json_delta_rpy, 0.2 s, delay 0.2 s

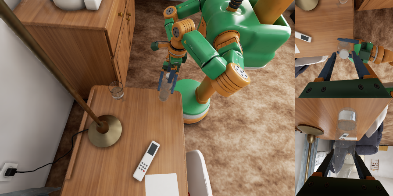R 281 237 636, 16 90 -41, -98 18 1, 56. L 277 218 732, 0 0 -100, 1 -100 0, 50. Camera 375 610 1235, -1 -47 -88, -100 -6 4

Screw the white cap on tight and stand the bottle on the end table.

{"right": {"grip": 0.67}, "left": {"position": {"x": 10.3, "y": 0.7, "z": 17.4}, "rotation": {"roll": 0.1, "pitch": -0.3, "yaw": 0.0}}}
